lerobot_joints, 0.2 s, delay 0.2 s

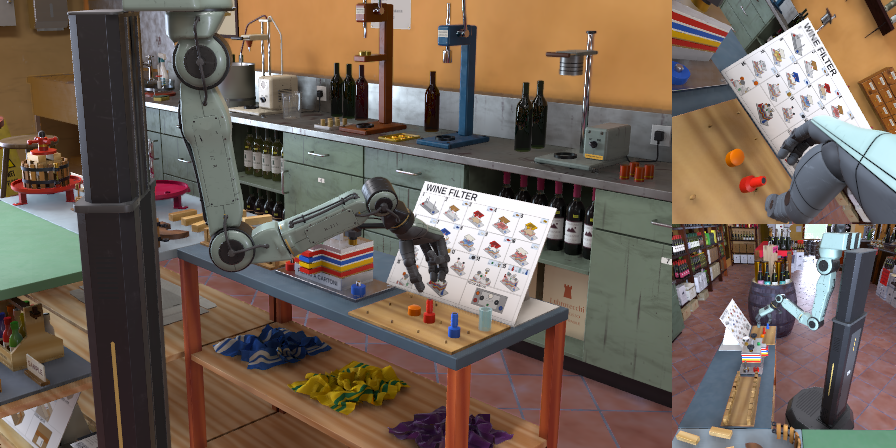R joints -3 1 113 19 -76 -52, 573 96 106, 26 -15 -95, 61 79 4, 56, tips 19 18 148, 30 94 150, 8 94 149, -14 48 79. Torso joints 699. Base. Camera 353 -1784 763, 0 96 -27, 100 0 -1
{"j1.pos": -3.5, "j2.pos": 1.1, "j3.pos": 113.1, "j4.pos": 19.0, "j5.pos": -75.9, "j6.pos": -52.3, "grip.pos": 49, "thumb_x.pos": 18.9, "thumb_y.pos": 18.4, "thumb_z.pos": 148.3, "index_x.pos": 30.4, "index_y.pos": 93.5, "index_z.pos": 149.6, "middle_x.pos": 8.4, "middle_y.pos": 94.2, "middle_z.pos": 149.3, "ring_x.pos": -13.5, "ring_y.pos": 48.5, "ring_z.pos": 79.3, "t1.pos": 699.3, "forward.pos": 0.0, "left.pos": 0.0, "turn_left.pos": 0.0}

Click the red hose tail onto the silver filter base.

{"j1.pos": -3.2, "j2.pos": 0.6, "j3.pos": 111.3, "j4.pos": 19.2, "j5.pos": -73.6, "j6.pos": -53.5, "grip.pos": 49, "thumb_x.pos": 19.0, "thumb_y.pos": 18.4, "thumb_z.pos": 148.3, "index_x.pos": 30.2, "index_y.pos": 94.0, "index_z.pos": 149.7, "middle_x.pos": 8.4, "middle_y.pos": 94.6, "middle_z.pos": 149.1, "ring_x.pos": -13.5, "ring_y.pos": 48.5, "ring_z.pos": 79.4, "t1.pos": 699.3, "forward.pos": 0.0, "left.pos": 0.0, "turn_left.pos": 0.0}
